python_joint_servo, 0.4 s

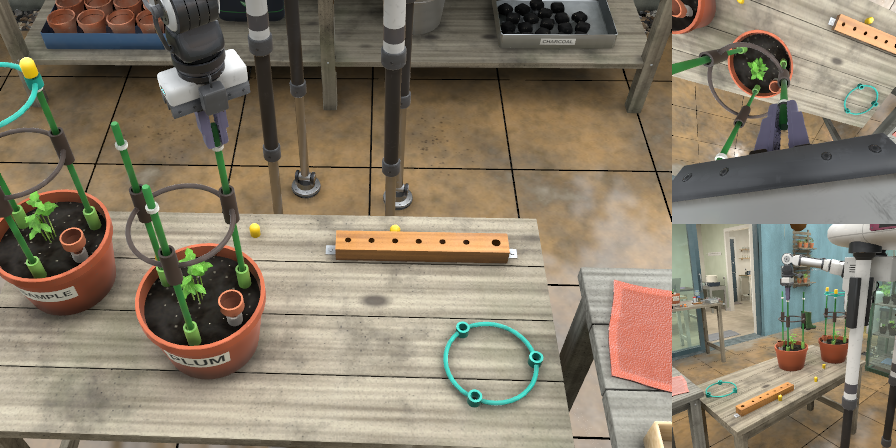R joints 49 107 -80 91 107 -99 5, 768 -16 486, 0 0 -100, -63 78 0, 10. Torso joints 673. Base. Camera 1510 331 1218, -63 -15 -76, -20 98 -3
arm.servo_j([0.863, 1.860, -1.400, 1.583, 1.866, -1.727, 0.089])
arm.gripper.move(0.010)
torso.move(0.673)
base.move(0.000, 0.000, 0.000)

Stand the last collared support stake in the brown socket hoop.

arm.servo_j([0.864, 1.859, -1.400, 1.585, 1.865, -1.726, 0.090])
arm.gripper.move(0.032)
